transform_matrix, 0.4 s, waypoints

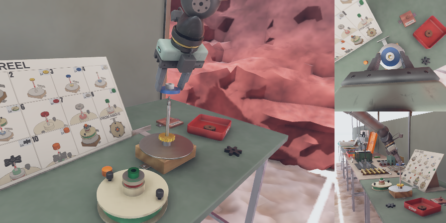R 621 14 214, 46 -18 -87, -37 -93 0, 54. Camera 243 425 333, 64 -69 -32, -72 -69 6
matrix: 0.806 -0.370 0.462 0.621 -0.321 -0.929 -0.184 0.014 0.497 0.000 -0.868 0.214; gripper: 0.054

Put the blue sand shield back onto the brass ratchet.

matrix: 0.805 -0.371 0.463 0.621 -0.322 -0.928 -0.184 0.014 0.498 -0.001 -0.867 0.145; gripper: 0.044
